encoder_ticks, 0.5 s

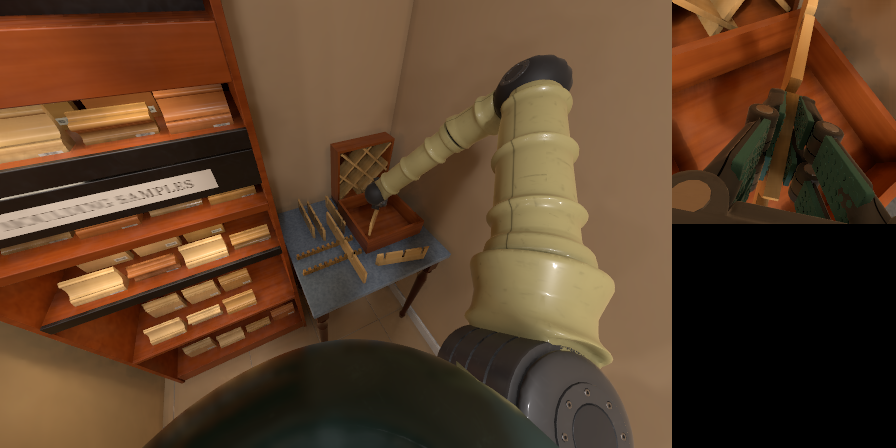R joints 121 45 13 105 41 49 -48, 773 -558 995, 50 -49 -72, -70 -71 0, 10. Torso joints 840. Base. Head -25 46. Camera 124 -35 1689, 63 -29 -72, -42 -91 0
3427,2558,2195,3242,2516,2605,1502,10,840,0,0,2048,1767,2576

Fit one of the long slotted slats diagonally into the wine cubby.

3408,2561,2199,3242,2488,2616,1526,0,840,0,0,2048,1767,2576
